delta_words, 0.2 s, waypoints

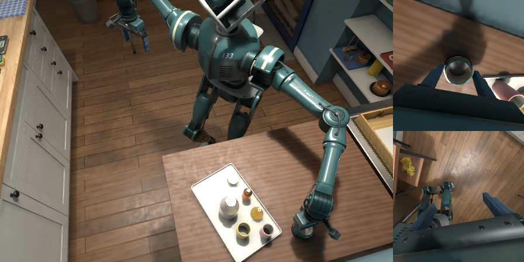R -286 732 915, 0 100 0, -80 0 60, 110. L 383 1014 190, 6 98 -17, -95 1 -30, 70. Base. Camera 1918, -2 85 53, 100 3 0

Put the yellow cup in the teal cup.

L left 4 up 19 near 1 cw 1 B500500500
